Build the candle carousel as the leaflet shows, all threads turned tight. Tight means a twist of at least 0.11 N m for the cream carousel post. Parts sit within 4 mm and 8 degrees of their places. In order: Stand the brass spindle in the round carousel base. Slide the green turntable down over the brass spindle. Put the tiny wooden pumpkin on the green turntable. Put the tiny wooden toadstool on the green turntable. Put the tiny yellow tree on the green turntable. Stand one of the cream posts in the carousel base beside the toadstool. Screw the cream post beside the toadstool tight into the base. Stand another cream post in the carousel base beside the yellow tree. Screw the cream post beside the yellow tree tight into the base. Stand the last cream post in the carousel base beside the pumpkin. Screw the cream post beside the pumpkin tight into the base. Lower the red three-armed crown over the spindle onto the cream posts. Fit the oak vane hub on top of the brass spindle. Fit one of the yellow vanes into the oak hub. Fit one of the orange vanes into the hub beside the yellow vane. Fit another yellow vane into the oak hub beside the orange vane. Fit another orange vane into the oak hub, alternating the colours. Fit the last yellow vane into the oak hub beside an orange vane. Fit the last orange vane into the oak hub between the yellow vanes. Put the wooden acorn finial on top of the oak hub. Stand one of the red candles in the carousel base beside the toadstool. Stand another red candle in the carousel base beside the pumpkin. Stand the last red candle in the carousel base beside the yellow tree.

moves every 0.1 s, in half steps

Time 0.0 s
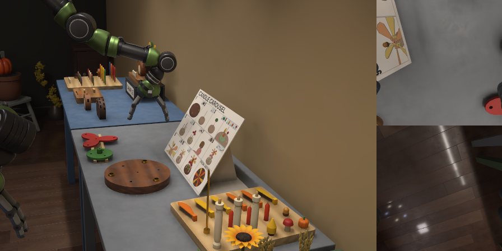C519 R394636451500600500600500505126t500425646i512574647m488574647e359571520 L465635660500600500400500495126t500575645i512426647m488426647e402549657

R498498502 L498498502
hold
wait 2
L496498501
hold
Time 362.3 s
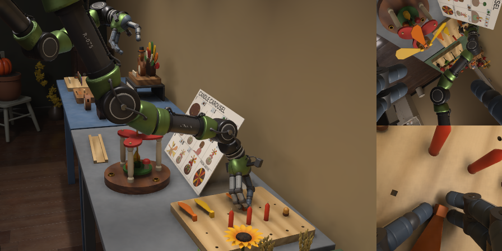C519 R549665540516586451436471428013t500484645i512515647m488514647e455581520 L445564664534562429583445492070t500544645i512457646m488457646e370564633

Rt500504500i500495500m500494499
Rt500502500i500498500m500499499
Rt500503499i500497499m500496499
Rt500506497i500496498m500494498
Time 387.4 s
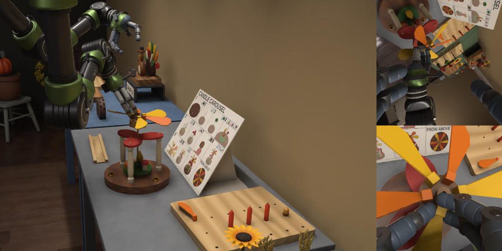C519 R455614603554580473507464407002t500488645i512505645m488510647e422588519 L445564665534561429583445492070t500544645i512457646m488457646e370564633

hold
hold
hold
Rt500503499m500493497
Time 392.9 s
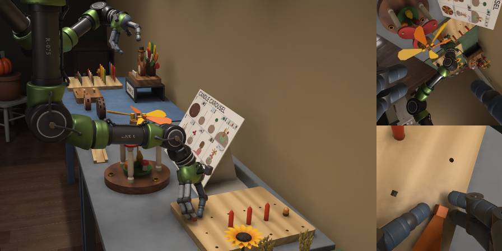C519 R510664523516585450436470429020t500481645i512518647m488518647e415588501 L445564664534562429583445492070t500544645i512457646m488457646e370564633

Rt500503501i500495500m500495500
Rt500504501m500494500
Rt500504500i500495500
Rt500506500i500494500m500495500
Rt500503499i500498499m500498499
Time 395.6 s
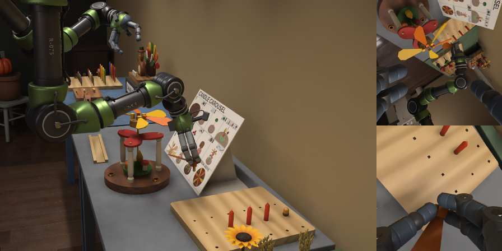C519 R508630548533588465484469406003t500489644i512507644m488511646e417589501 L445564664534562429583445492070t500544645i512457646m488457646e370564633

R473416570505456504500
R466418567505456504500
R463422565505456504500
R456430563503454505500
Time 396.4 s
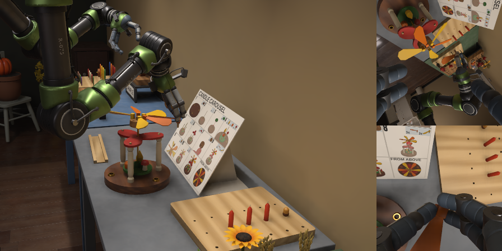C519 R494605572542590491538473412003t500489645i512507644m488511646e423589506 L445564664534562429583445492070t500544645i512457646m488457646e370564633

R437464556501454502500
R435472553500454503500
R432478550500454503500
R428484548500454500500
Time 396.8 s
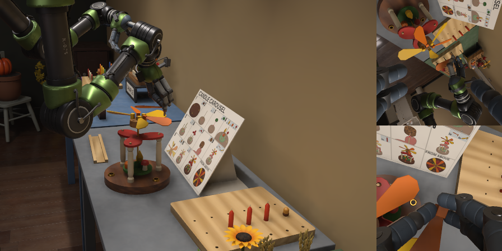C519 R482599583543590503562473426003t500489645i512507644m488511646e425589509 L445564664534562429583445492070t500544645i512457646m488457646e370564633

R426490547500454500500
R424498545500456500500
R425506543501456502500
R424518538501456502500
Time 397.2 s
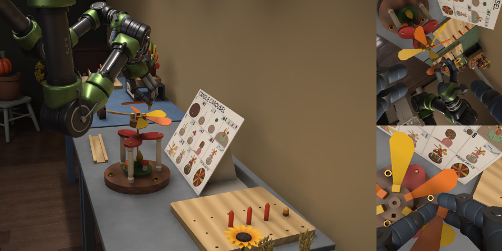C519 R469598592541590515580473446003t500489645i512507644m488511646e424589510 L445564664534562429583445492070t500544645i512457646m488457646e370564633

R426528534501460502500
R441536524501468502500
R459540514501478502500
R477530506
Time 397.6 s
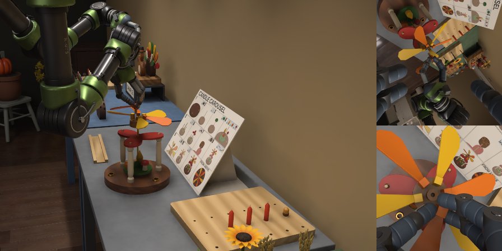C519 R458604597536590523590473464003t500489645i512507644m488511646e423589507 L445564665534562429583445492070t500544645i512457646m488457646e370564633

hold
hold
hold
R500500497
R500504497500498500500
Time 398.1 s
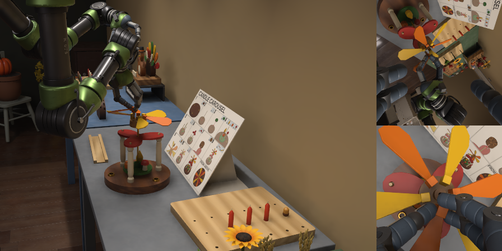C519 R457606598535591524590474466003t500489645i512507644m488511646e422589506 L445564665534562429583445492070t500544645i512457646m488457646e370564633

R500506497498496501500
R498510497
R498510497500498503500
R498510497
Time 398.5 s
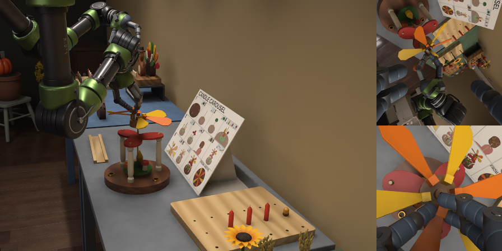C519 R457608597534591524591474468003t500489645i512507644m488511646e422589506 L445564664534562429583445492070t500544645i512457646m488457646e370564633

R500510497
R499512498
R498512497
R498512497
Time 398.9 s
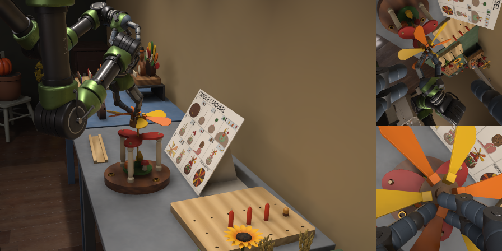C519 R457610597533591524591475468003t500489645i512507644m488511646e422589505 L445564664534562429583445492070t500544645i512457646m488457646e370564633

R498510497
R499510498
R499510498
R500510497
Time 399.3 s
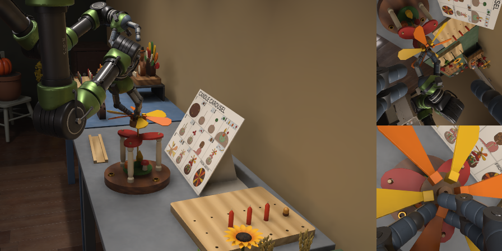C519 R456612597533591524591475468003t500489645i512507644m488511646e421589504 L445564664534562429583445492070t500544645i512457646m488457646e370564633

R499510496
hold
hold
R499500498
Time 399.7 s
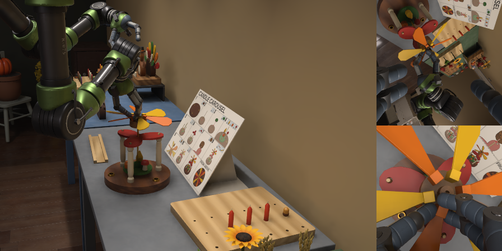C519 R456614597533591524591475468003t500489645i512507644m488511646e421589504 L445564664534562429583445492070t500544645i512457646m488457646e370564633

hold
hold
hold
R498500497499492496500
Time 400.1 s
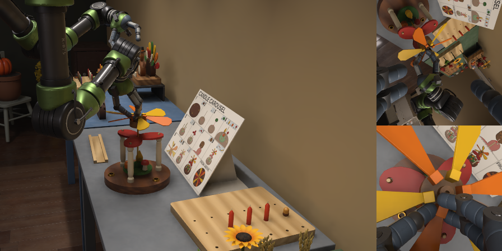C519 R456614597533591524591475468003t500489645i512507644m488511646e421589504 L445564664534562429583445492070t500544645i512457646m488457646e370564633

R494498495500484493500
R493498493500480490500
R493498493500480490500
R495498493
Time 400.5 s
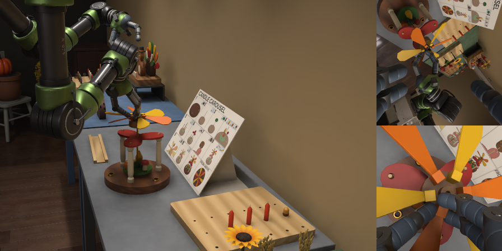C519 R455614597535589527593470477003t500489645i512507644m488511646e421589502 L445564665534562429583445492070t500544645i512457646m488457646e370564633

hold
hold
hold
Rt500503499m500494498
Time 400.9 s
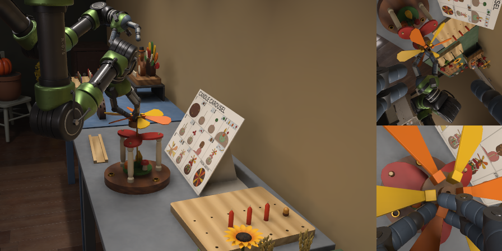C519 R455614596536589528593469480003t500489645i512507644m488511646e420589502 L445564664534562429583445492070t500544645i512457646m488457646e370564633

Rt500501500m500498500
Rt500499500i500501500m500501500
Rt500498500i500502500m500502500
hold
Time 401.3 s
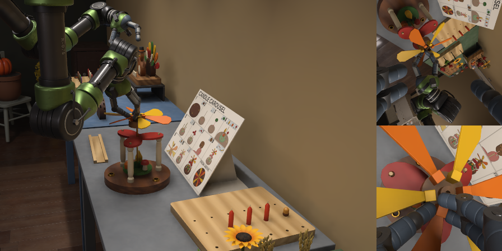C519 R455614596536589528593469480005t500488645i512507644m488513647e420589502 L445564664534562429583445492070t500544645i512457646m488457646e370564633

Ri500502500
R497496495 L501506494500500503500t500505500i500496500m500495500
R492484489 L506538481498498511500t500510500i500490500m500490500
R489470484t500495500i500505501m500504500 L512574468495498521500
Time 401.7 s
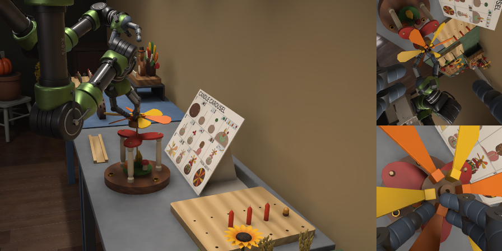C519 R455613596536589528593469480007t500487645i512509644m488513647e420589502 L446566664533562429584447493077t500548645i512454646m488453646e370564632

R499462484501506502500t500491500i500511501m500509499 L510602454497498527500
R517460493502514503500t500491501i500512502m500508500 L506612449498500528500i500497500m500497500
R545466505505526507500t500494500m500506500 L505614445499500527500
R569474515506534508500t500497500i500505501 L505616445499498527500
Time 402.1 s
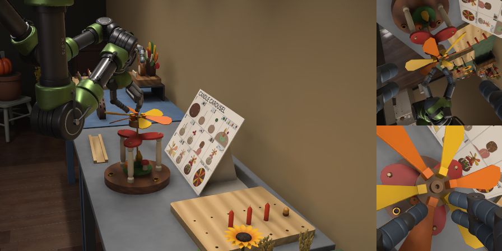C519 R457606595536589527592471472025t500478646i512520646m488521646e421589504 L447586655523565427592462494089t500554645i512447646m488447646e371569626

R584482519506540508500 L504616443498498528500
R590488520504542509500 L503614444498498528500
R590496517504542509500i500501500 L502612440498498528500
R594502515505542511500 L499612440499498530500
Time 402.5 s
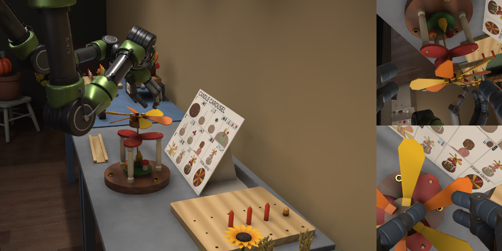C519 R473604598537591520583478449028t500477645i512522646m488522647e426588513 L448607646512567426598478496089t500554645i512447646m488447646e371573619

R593508511505542511500 L497610436497498531500
R592514509505540511500 L493610434497498531500
R589522506505540511500 L487608433498498533500
R587532503505540511500 L484606431500500532500
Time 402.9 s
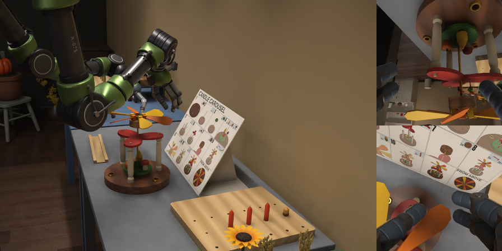C519 R490607600534593514569485429028t500477645i512522646m488522647e433587519 L447627634499566425600498497089t500554645i512447646m488447646e372575613

R583542500505542511500 L480602429500500532500
R578550497504540512500 L478596427501500529500
R569560494504540512500 L480582433500500522500
R560568492505540514500 L482566442501500516500
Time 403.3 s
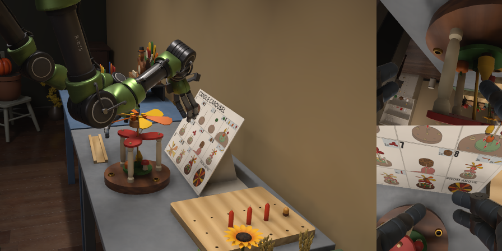C519 R505616600528596508550492414028t500477645i512522646m488522647e439586522 L443645622487564425599516497089t500554645i512447646m488447646e373577609

R552570488505540514500 L486540463
R546564485504538512500
R529540489
R513518494501512502500
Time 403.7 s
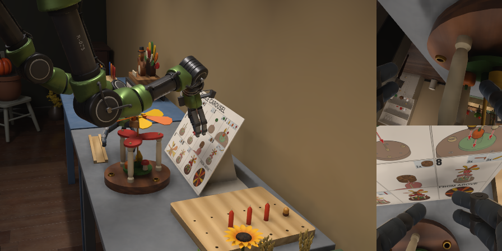C519 R513627598522597504529497404028t500477645i512522646m488522647e442585522 L441650617485564425598520497089t500554645i512447646m488447646e372578607

hold
hold
hold
hold
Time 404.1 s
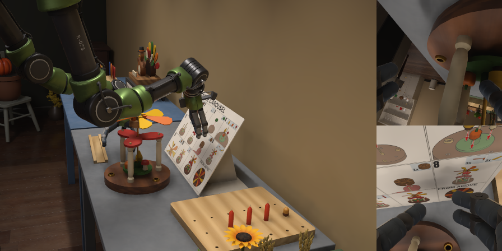C519 R514628598522597504528497404028t500477645i512522646m488522647e442585522 L441650617485564425598520497089t500554645i512447646m488447646e372578607

R497498500
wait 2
R497498500 L496508488
L493520476
L489528466
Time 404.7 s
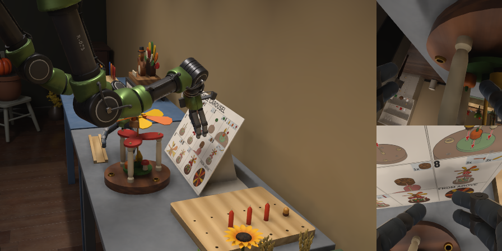C519 R513628598522597504528497404028t500477645i512522646m488522647e441585522 L441651615485564425598520497089t500554645i512447646m488447646e372578606

L489528466
L491528470
L494526477
L495522486
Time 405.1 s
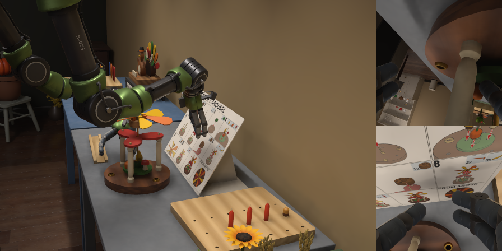C519 R513628598522597504528497404028t500477645i512522646m488522647e441585522 L440657610485564425598520497089t500554645i512447646m488447646e371579603

L497514495
L503508500
L506506505
L509504506
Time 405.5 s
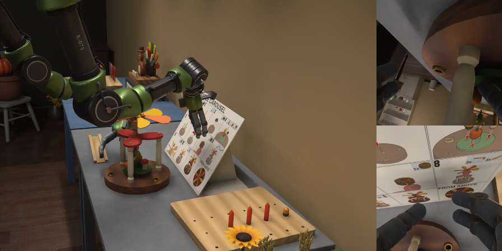C519 R513628598522597504528497404028t500477645i512522646m488522647e441585522 L440658610485564425598519497088t500552645i512447646m488447646e372578604

L507500507t500503500
L505494504
L501488502t500504500
hold
